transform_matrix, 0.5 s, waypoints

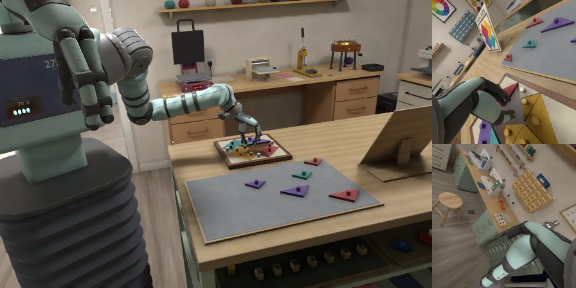R 502 -44 443, 0 0 -100, 100 0 0, 81, tips 13 -10 103, 18 89 104, 3 90 105. L 48 635 66, -1 0 -100, -67 -74 0, 17, tips 13 -25 104, 20 -54 105, 5 -54 105. Base. Camera 829 -135 522, -73 57 -39, 64 77 -6
right matrix: 0.000 1.000 -0.004 0.502 1.000 0.000 -0.004 -0.044 -0.004 -0.004 -1.000 0.443; gripper: 0.081; thumb: 0.013 -0.010 0.103; index: 0.018 0.089 0.104; middle: 0.003 0.090 0.105
left matrix: 0.744 -0.668 -0.007 0.048 -0.668 -0.744 0.003 0.635 -0.008 0.002 -1.000 0.066; gripper: 0.017; thumb: 0.013 -0.025 0.104; index: 0.020 -0.054 0.105; middle: 0.005 -0.054 0.105
base: 0.000 0.000 0.000

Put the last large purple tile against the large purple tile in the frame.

right matrix: 0.000 1.000 -0.005 0.503 1.000 0.000 -0.004 -0.044 -0.004 -0.005 -1.000 0.442
left matrix: 0.998 -0.070 -0.004 0.170 -0.070 -0.998 0.003 0.596 -0.005 -0.002 -1.000 0.067; gripper: 0.021; thumb: 0.013 -0.022 0.104; index: 0.020 -0.056 0.105; middle: 0.005 -0.056 0.105
